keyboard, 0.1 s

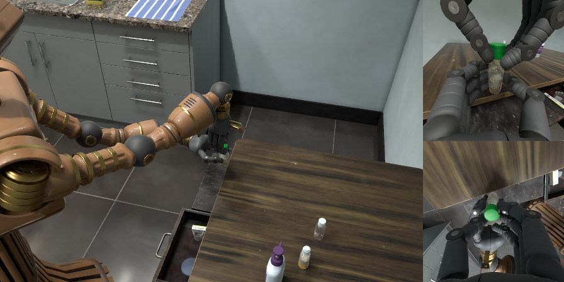R 21 1068 1155, 0 100 -5, -48 -4 -88, 13, tips 0 -18 145, 23 15 146, 0 13 146, -23 2 144. L 30 1119 1154, 80 0 -60, -60 -1 -80, 19, tips 0 23 144, 23 -14 147, 0 -14 146, -23 -12 147. Camera 1931, -1 67 74, 100 1 0

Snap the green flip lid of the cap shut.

R> w1 i1 q2 z18 thumb 0 -7 0 index 0 6 0 middle 0 5 0 ring 0 12 1 L> x15
